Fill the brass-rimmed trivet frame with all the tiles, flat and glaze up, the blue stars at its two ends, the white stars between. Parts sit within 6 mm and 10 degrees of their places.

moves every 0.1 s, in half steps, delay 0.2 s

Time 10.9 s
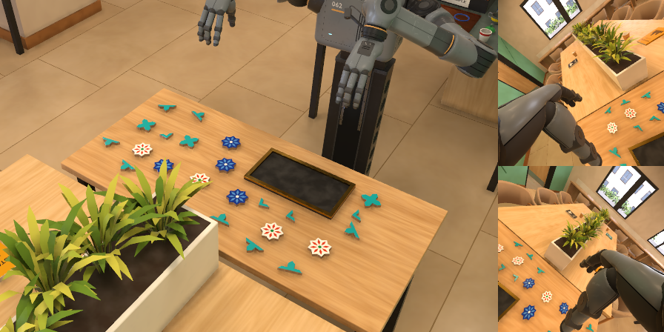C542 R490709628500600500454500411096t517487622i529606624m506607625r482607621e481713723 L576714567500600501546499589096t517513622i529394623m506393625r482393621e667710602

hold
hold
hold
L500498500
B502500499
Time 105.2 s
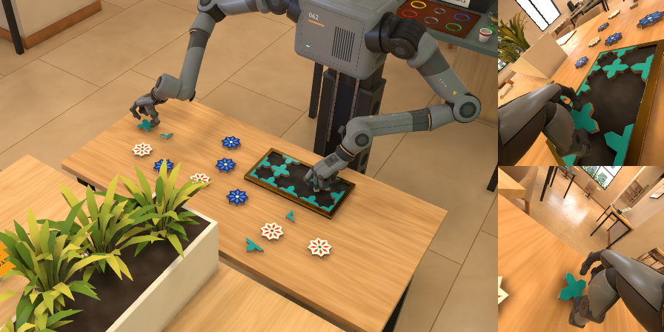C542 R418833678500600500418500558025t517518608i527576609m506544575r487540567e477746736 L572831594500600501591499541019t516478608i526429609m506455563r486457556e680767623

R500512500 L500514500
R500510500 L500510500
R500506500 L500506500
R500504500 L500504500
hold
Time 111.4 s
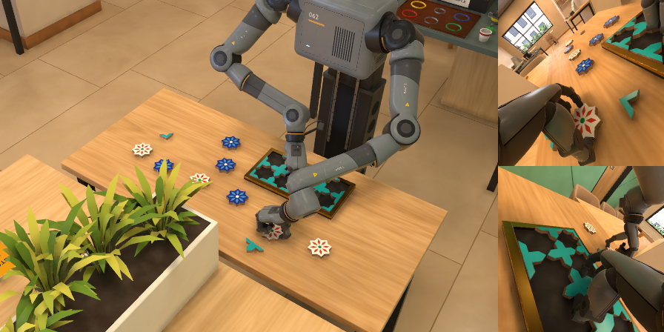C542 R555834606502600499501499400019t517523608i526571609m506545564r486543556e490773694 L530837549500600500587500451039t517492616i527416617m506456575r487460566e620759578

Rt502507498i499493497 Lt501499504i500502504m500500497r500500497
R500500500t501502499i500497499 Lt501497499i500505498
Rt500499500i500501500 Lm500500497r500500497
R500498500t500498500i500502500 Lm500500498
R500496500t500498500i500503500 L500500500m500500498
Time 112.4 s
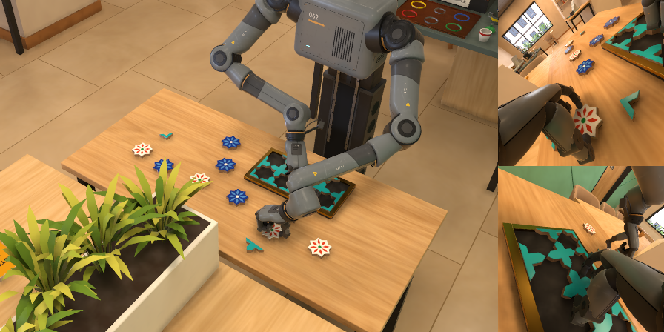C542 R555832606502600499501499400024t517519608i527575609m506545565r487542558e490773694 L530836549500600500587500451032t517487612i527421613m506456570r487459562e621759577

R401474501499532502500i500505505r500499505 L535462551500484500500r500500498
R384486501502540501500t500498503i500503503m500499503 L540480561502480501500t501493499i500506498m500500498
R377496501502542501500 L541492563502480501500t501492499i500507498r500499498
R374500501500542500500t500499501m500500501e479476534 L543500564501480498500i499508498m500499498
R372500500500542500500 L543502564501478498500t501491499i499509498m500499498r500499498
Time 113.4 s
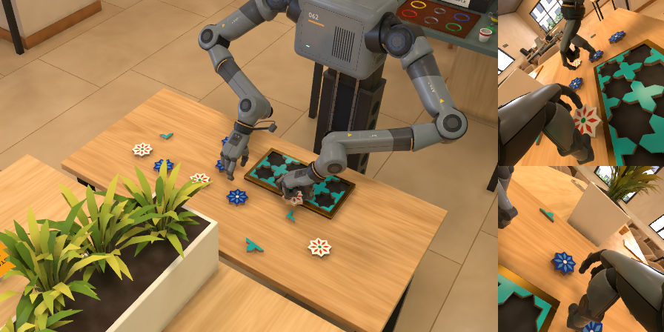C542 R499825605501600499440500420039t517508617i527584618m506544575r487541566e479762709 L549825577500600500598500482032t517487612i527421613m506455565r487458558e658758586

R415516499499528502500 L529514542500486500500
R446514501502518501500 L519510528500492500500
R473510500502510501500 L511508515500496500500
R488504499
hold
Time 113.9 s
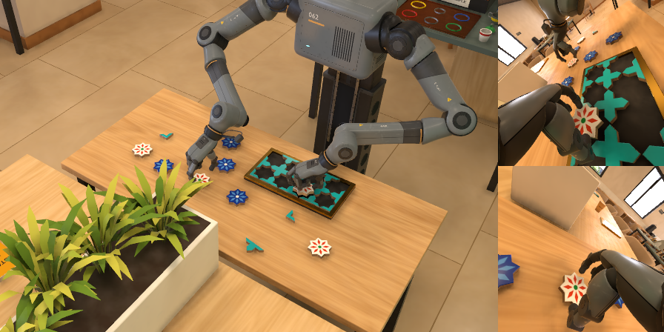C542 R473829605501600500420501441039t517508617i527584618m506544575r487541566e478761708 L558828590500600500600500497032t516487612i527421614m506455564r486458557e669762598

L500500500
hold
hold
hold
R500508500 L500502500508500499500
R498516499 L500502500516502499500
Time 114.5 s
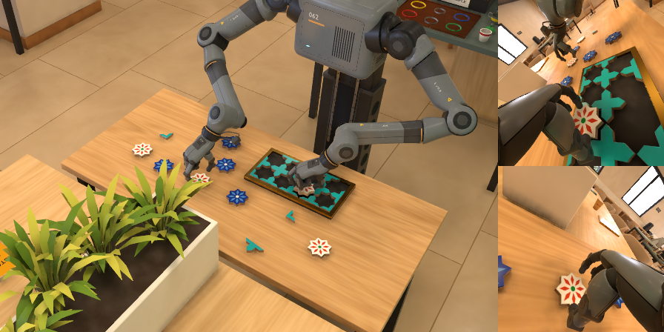C542 R472830605500600500418500442039t517508617i527584618m506544575r487541566e478761707 L558829591500600500600500498032t516487612i527421614m506455564r487458557e669763599

R498518499 L498502499512502501500
R498518499 L498504499
R500516500 L500506500503500500500t502490498r500499499
R499512502 L500508503
R500508500 L502508501
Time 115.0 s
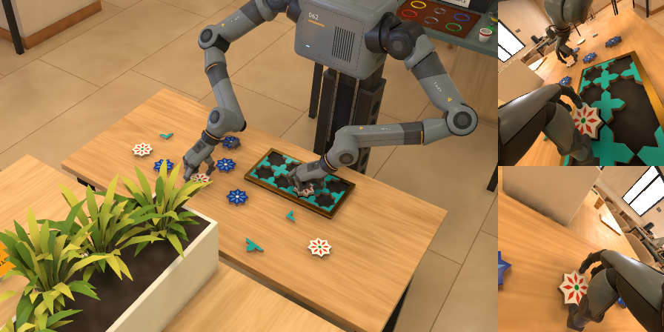C542 R471834605500600500419500442039t517508617i527584618m506544575r487541566e479763707 L558830591500600508600500497032t516487612i527421614m506455564r486458557e668761596

R500506500 L500510500
L500508500
L500506500
hold
hold
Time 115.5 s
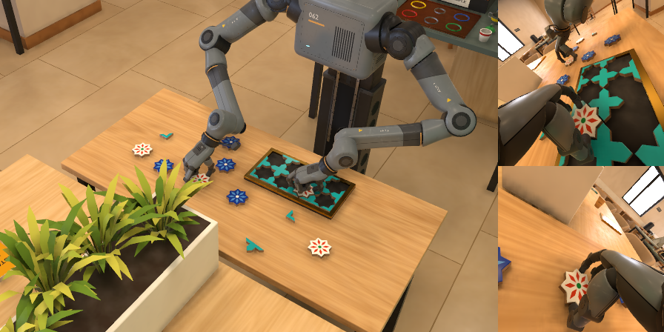C542 R471836605500600500419500442039t517508617i527584618m506544575r487541566e480764706 L558832591500600508600500497032t516487612i527421614m506455564r486457556e668762596

Rt500503496i500497496 Lt502492499i499508498
Rt501508491i500492491 L500496500t501497500i500503500
Rt500505498i500498500 L500492500t500501501i500499501
Rt500504502i500497502m500500499r500500499 L498488499t501500500i500499500m500501511r501503511
Rt500501504i500498504m500500497r500500497 L494478491500496500500t501496499i500504499m500501510r500503509
R500500500t501503500i500495498 L488470482498490499500t501492498i500509497m500500504r500501504
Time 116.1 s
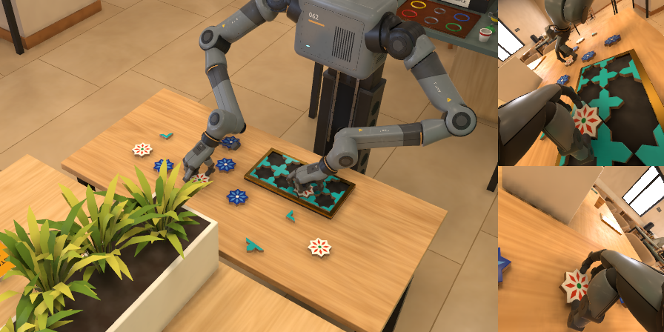C542 R471836605500600500419500442033t517513612i527581614m506544575r487541566e480764706 L558832591500600508600500497032t517487613i527420614m506455564r486457556e668762596

R500498500500500500500m500500497r500500497 L477472464497482500500t500501497i500500497m500499503r500500503
R503492500t500503498m500500498 L467480447497474500500t500498496i500502496m500500503
R514472500500496500500m500500498e491488506 L461488438497468500500t500494497i500506497
R530454499500492500500t500504499i500497499m500500498r500500499e488482506 L459494434497466500500t500491498i499509498
R558456497500486500500i500496499m500500498r500501498e492490504 L459498434497466500500t500490499i499511499
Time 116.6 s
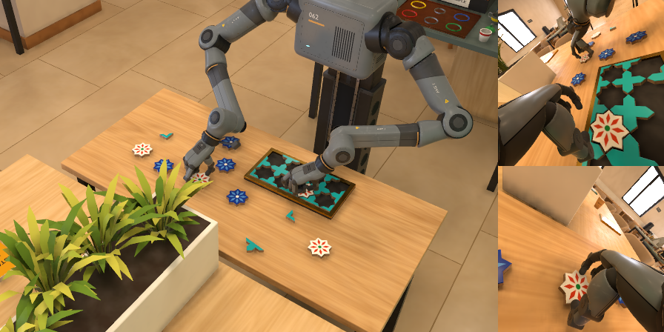C542 R472834605500600500419500442031t517513613i527579614m506544571r487541562e480763707 L552825582499600507599500513026t518483609i527425610m506456574r487460566e665764596

R586468497500480500500t501505500i500495499m500500498 L459498434497466500500t500492500i500505500
R600482497500476500500t501506499i500494498m500500498r500501498 L459500434497466498500i500505500
R604494495500472500500t501507499i500493498m500500498 L457498433497466498500t500504499i500502499m500500499r500500499
R608500496501472498500m500500498r500500498e512514484 L457498433496466499500t500505500i500502500m500499500r500500501
R608500496501474498500t501508498i500492498m500500498e512514479 L457500433496464499500t499500500m500499500r500500501
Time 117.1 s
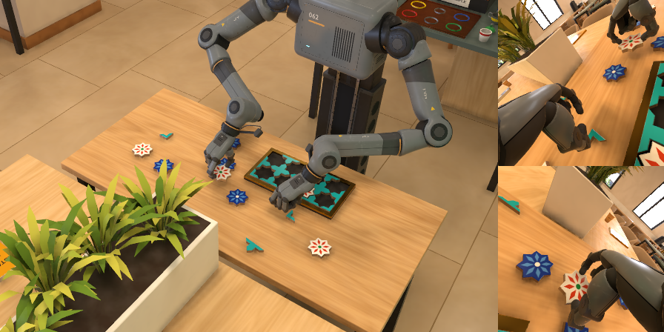C542 R492825604500600500430500428031t517513613i527579614m506544568r487542560e479762708 L541825563499600505590499544007t518470608i525437609m506456575r487460567e651772596

R607500495500474500500t501509498i500491498m500500498r500501498e517520476 L459500434496464499500t500497500m500500501r500500501
R608502496500472500500t501510498m500501498e519522474 L459502434496466499500t500496500
R607504497500472500500e521522471 L457512433498466499500t501498499i500503499m500501499r500500499
R604506495501474498500e525522469 L459522434498466499500t501495498i500506498m500501497r500500497
R589508495501476498500e525520471 L463526442496472499500t500501500i500501500m500500499r500500499
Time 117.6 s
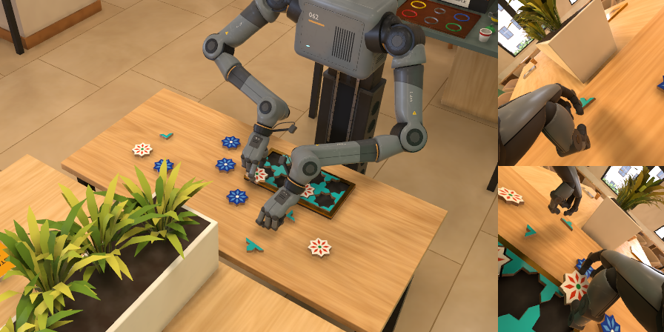C542 R522825603499600500451500413032t517513612i527579614m506545565r486543558e483768702 L529826545499600502570500571008t517471608i525438609m506456576r487460567e633776594

R573510498500482500500e521516478 L472528453496478499500t499500501i500497501m500500501
R549508500498488499500 L482524470498484499500t499501501r500500501
R524504500500494497500 L492518484498492499500r500500501
R509502501501498498500 L497508493
L498502499
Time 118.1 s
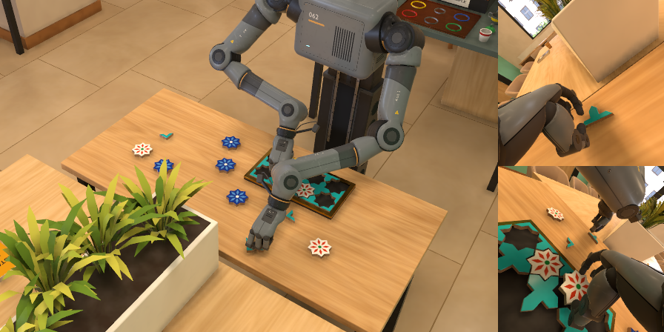C542 R542827602500600500467500406032t516513612i527579614m506545564r486543558e490772695 L521833532500600501553499585006t517470608i525438609m506457575r487460566e615775594

hold
hold
hold
R499500502497502493500 L500508500500498500500
R498500503494502488500 L498516499
R498502503494502491500 L497518500
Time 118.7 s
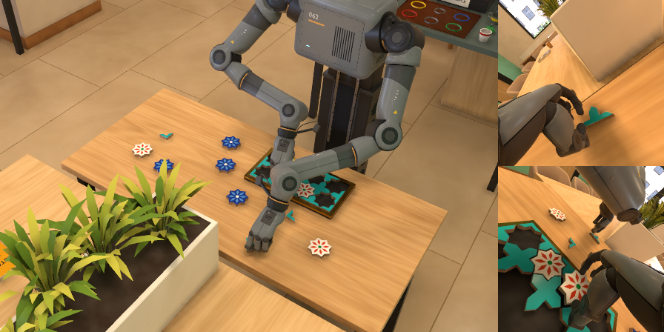C542 R542828603501600500467500406032t516513612i527579614m506545564r486543558e490773694 L521833531500600500552500585006t517470607i525438609m506457575r487460567e613774594

R499506502496502495500 L500516500
R498508499 L500512500
R500508500 L501510498
R500508500 L500506500
R500510500
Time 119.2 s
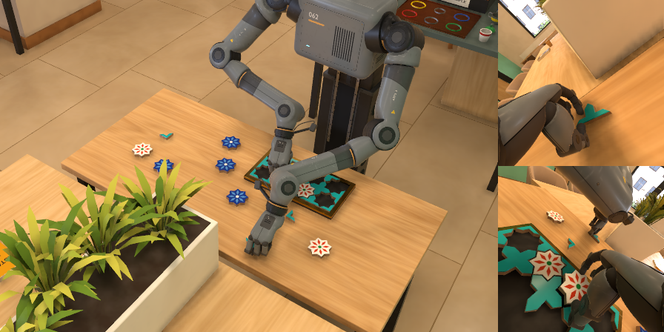C542 R542829603507600496466499406032t516513612i527579614m506545564r486543558e489773698 L521838531500600500552500586006t517470607i525438609m506457575r487460567e612775594

R500510500
R502508501
L500502500
hold
hold
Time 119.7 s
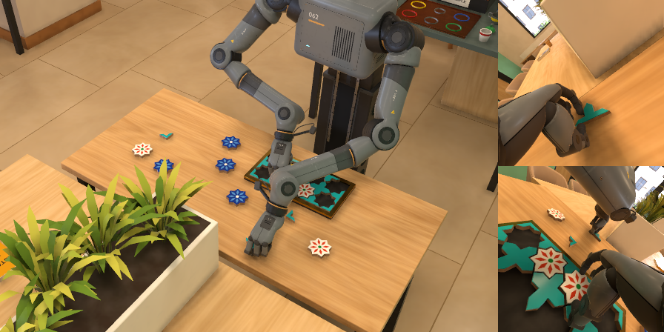C542 R542831603507600496466499406032t516514612i527579614m506545564r486543558e490774698 L521838531500600500552500586006t517470607i525438609m506457575r487460567e611775595

L500498500
Rt501507499i499493498m500500499r500500499 Lt500497500i500503500
R500498500t501502500i500497500m500500499 Lt500495500i499505500
R500496500t500499501i500501501m500500501r500500501 Lt500495500
R500492500t500499502i500502503m500500501r500500501 Li499505500
R497488500t501499500i500501500m500499511r500498510 Lt500498500i499505500
R487482508500506500500t501504498i500495498m500499509r500498507 Lt500501499i500501499
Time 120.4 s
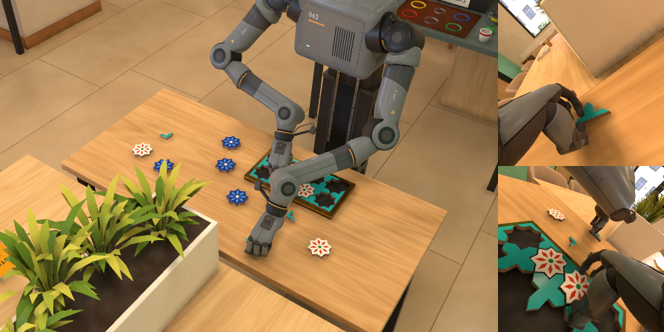C542 R542831603507600496466499406032t517513613i527579614m506545564r486543557e490774698 L521839531500600500552500585000t517466607i525442609m506457575r487460567e611775595

R473478518502514501500t501500496i500500497m500499508r500498507e487492515 L502498501t501498498i500503497m500500498r500500498
R451478531502528501500t500505495i500496495m500500503e487492532 L502494501t501494496i499506495m500500497r500500497
R430482544502540501500t500509496i500492495e490492549 L500486503t501492496
R416492553502548501500t500510498i499490497e493492559 L505462513t501491497i499508497m500500497r500500497
R411496557500550503500t500510499i499491499e496490558 L516442529499498502500m500500497r500500497e540506496
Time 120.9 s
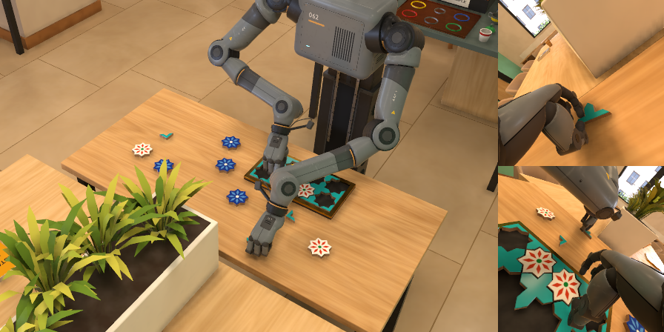C542 R536826606506600496455499411029t517515610i527578612m506544574r487540566e488772702 L521838531500600500552500586000t517465607i525444608m506456573r487460565e612775595

R410498558500552503500t500508500e498490555 L532444552500496500500i499508496m500500497
R409500556502552504500i500495500e499488550 L544460576500496500500i499509495m500500497r500500497
R409500556503552502500t500499500i500498500e500488544 L553478591500496500500m500500497
R409500556502552501500t500497499i499494498m500500498r500500498e502486543 L556492598501496498500
R408502557503552502500t500499500i500498500m500500501r500501500e502488538 L555500598501494498500m500500497r500499497
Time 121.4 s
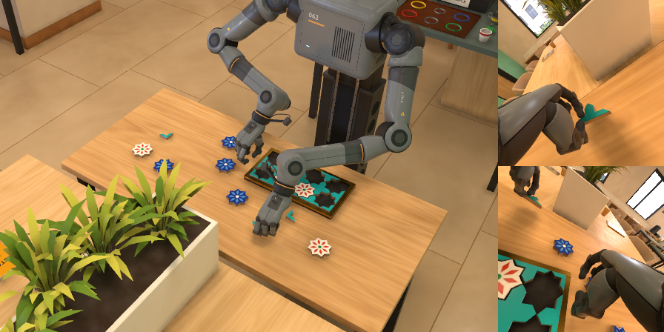C542 R511825621503600495419500441009t517529608i526566609m506544575r487540567e486769718 L527826542500600499550501587000t517464607i525444609m506456569r487460561e624778597

R408500557503552502500t500502500i500500501m500500501r500500501e501488533 L555502598503494500500
R409500556502552501500t500504499i500498499m500499500r500500501e501488530 L555504598503494500500
R407500555502552501500t500501500i500499500m500501500e501488526 L555504598m500499498r500499499
R409500556504552501500t500501499i500498499m500500499e501490520 L557502599500496500500
R409500556504552501500t501504499i500496499m500500498r500500498e501492516 L557502599501494498500
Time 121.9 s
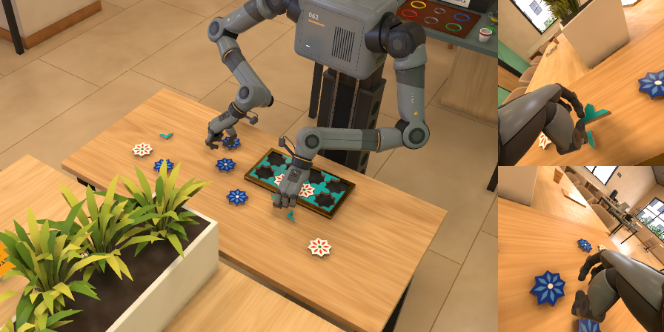C542 R486825636501600496401500487007t517529608i525562609m506544575r487540567e487765729 L542825569500600500545500589000t517465608i525445609m506456565r487459557e642785611

R409500556502550501500t500501500i500501500m500500501r500500501e501494513 L554504600501494498500
R407500555502550501500i500502501m500500501r500500501e501496508 L554506600501496498500
R409510556503552500500r500500501e502500501 L555510598501496498500
R413520554503550500500e500504493 L555516595500494500500
R423526546503544500500 L547520582
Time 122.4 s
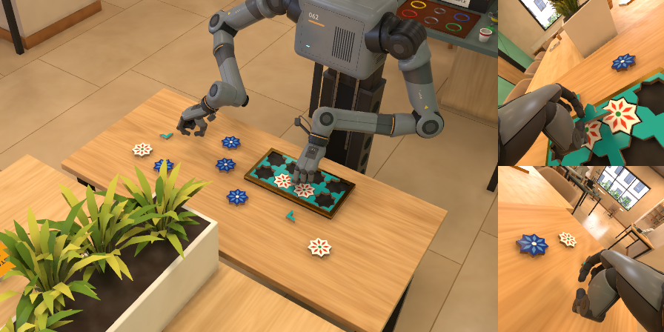C542 R460825652500600498406500535004t518531607i525561608m506544575r487540567e487763734 L558825596500600500541500591000t517465608i525445609m506455564r487458557e658784627

R437524537502534501500 L537520565501498498500
R459520523502522501500 L524516542501498498500
R479514512500512500500 L514512522
R492508504 L506506509
hold
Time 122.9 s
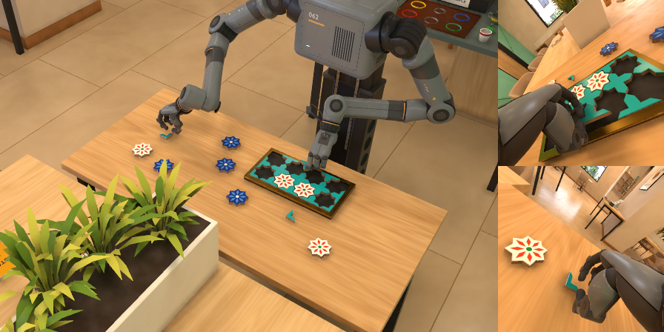C542 R441831663500600500425500567005t518531607i525562609m506544575r487540567e487765731 L569829616500600499538501592000t517465608i525445609m506455564r487458557e669779639

hold
hold
hold
R502506501 L501506498502496501500
R502514501 L502512497503494502500
R500516500 L503516500
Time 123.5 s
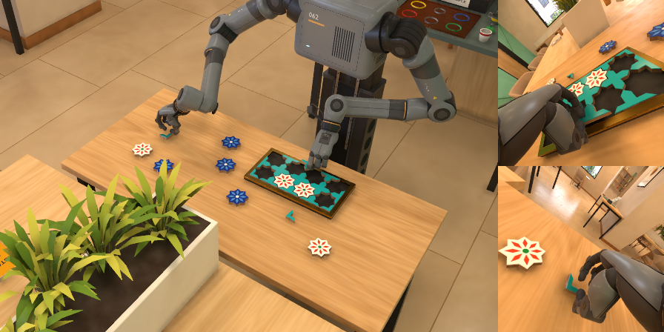C542 R440833664500600500427500568005t518531607i525562609m506544575r487540567e487765731 L570830617500600500538500592000t517465608i525445609m506455564r487458557e669779639

R500514500 L500516500
R500512500 L500514500
R500510500 L502510501
R501506498 L502506501
L502504501
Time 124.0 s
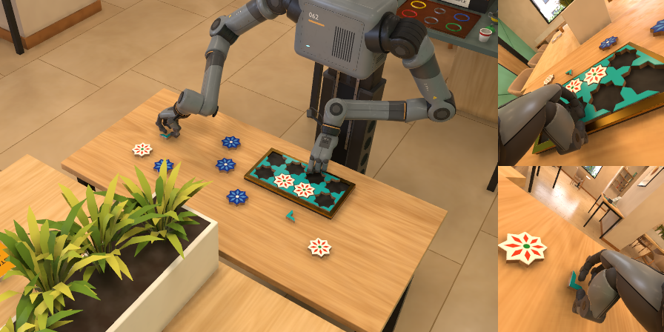C542 R440836664500600500427500568005t518531607i525562609m506544575r487540567e488766730 L570834617499600501536499593000t517465608i525445609m506455564r487458557e669779640

R500500500 L502504501
hold
hold
Rt500506500i500495500 L502502501t501496498i500505497
Lt501500500i500501500
Ri500495500 L500500500t500501500i500499500
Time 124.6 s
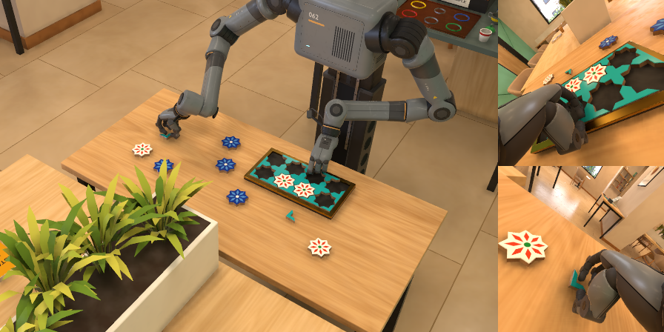C542 R440837664500600500427500568005t518531607i525562609m506544575r487540567e488766730 L570835617499600501536500593000t517465608i525445609m506455564r487458557e669779640

Rt500503500i500495500 L500498500t500502500i500498500
Rt500499499i500499499 L500492500t500503500i500497500e502498494
R500498500t501501498i500497497m500500498r500500498 L500484500t500502500i500497500m500501503r500501502e502498494
R500496500m500500497r500500497 L492472497t500507501i501493500m500500506r500501505e495504497
R503488500500498500500t501504499i500496499r500500497 L481462492t500511500i501488500m500500506r500500506
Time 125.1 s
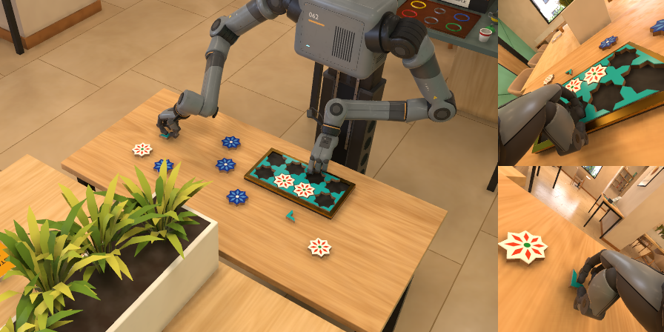C542 R440837664500600500427500568000t517535607i525556609m506544575r487540567e488766730 L570833617499600501536499593002t517467608i525442609m506455564r487458557e669779640

R507466497500492500500t500505499m500500497r500500497 L464464482500498500500t500514501i501484500m500500506r500501506
R512450494500484500500t500505498i499495498m500500497r500500497e488474521 L447472475t500516504i501483503m500500505r500501505
R522452486502468501500t501506498i500494497m500500497 L438484470500496500500t500514508i501485508m500500504
R535464478502450501500t501507497i499493496m500500497r500501498 L434494468t500510507m500500503r500500502
R542480476500442500500m500500497r500501498 L433498467500498500500
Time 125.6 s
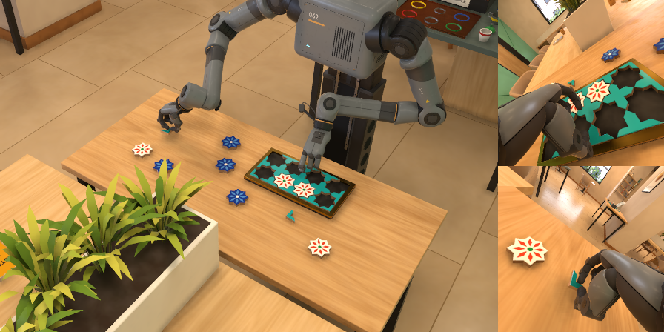C542 R442829663500600500420500561000t517536607i525556609m506544570r487540562e487763732 L561825613499600501534499594028t517484611i527423611m506456573r487460565e662783639

R545492475501440498500t501508496i499492495m500500497r500501498 L434498468e429520476
R546498476501438498500 L434500468498498499500e430516475
R546500474498438499500t502510496i499491495m500501498r500501498 L434500468498496499500e429512479
R546502474498438499500 L433498467499496502500e433506470
R545500475500438500500 L433498467e437498448
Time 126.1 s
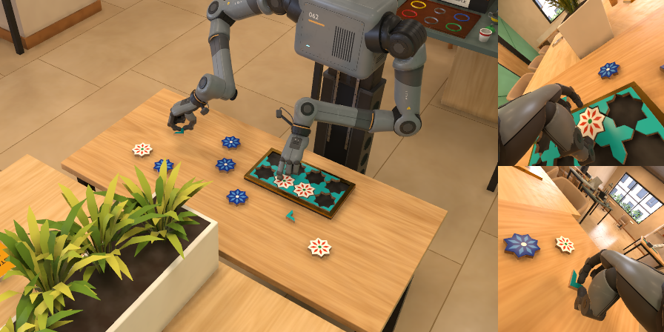C542 R455825656500600501400500509000t516536607i525556609m506544566r487541559e485754741 L542825604500600501532499595039t517491616i527416617m506456575r487460566e642790634

R546500476500438500500m500500498r500501498 L434500468500498500500e438490432
R546500474500438497500 L434500468e438482429
R546500474500438497500 L435498467500498500500e438476432
R543500474498438499500 L435500467499496502500e438472439
R545500475498438499500 L434508468e437474460
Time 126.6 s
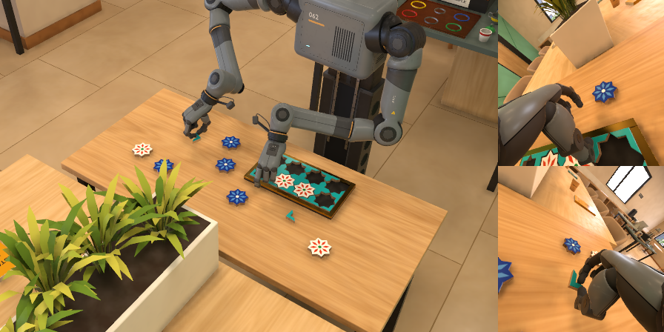C542 R467825649500600501413500451000t516536608i525556610m506545563r486543557e483745746 L524825595500600500530500595039t517491616i527416617m506456575r487460566e623789619

R543500474500440500500 L436514469500498500500e439480482
R538500478500448500500 L444518472e446484493
R529500484500458497500 L456520479e457486499
R518500488500474497500 L473516486499498502500e473490500
R507498493498486499500 L486512492
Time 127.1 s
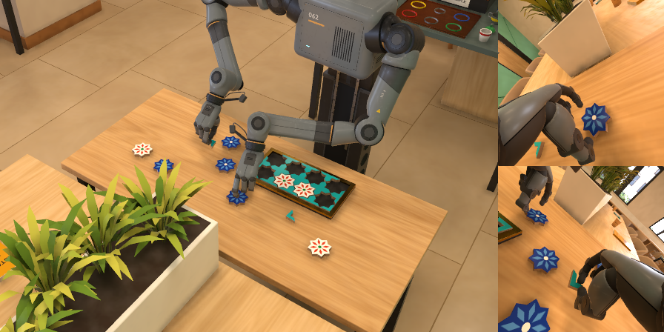C542 R479825643499600500451500413000t516536608i525556610m506545563r486543556e480738745 L507829586501600500527500596039t517491616i527416617m506456575r487460566e606782610

R504500498
hold
R501500498500500500500
L500500500
R500498500
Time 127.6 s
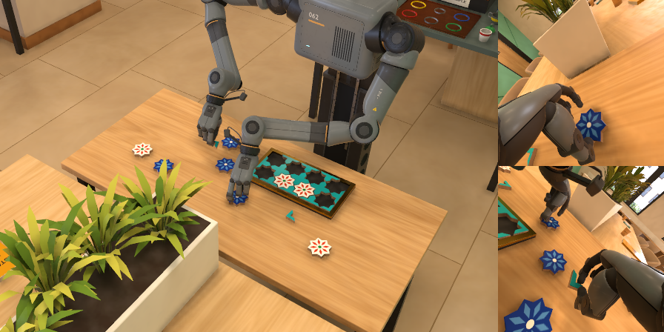C542 R481825642500600500460500408000t516536608i525556610m506545563r486543556e479736744 L504831585500600500527500596039t517491616i527416617m506456575r487460566e601781610

hold
hold
hold
L502508501
L502516501
L502518501
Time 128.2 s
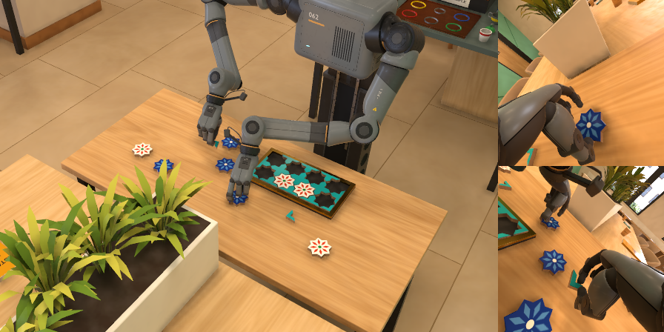C542 R481825642500600500460500408000t516536608i525556610m506545563r486543556e479736744 L504831585500600500527500596039t517491616i527416617m506456575r487460566e601781610

L502518501
L502516501
L501514498
Rt503509495 L501510498
L500504500
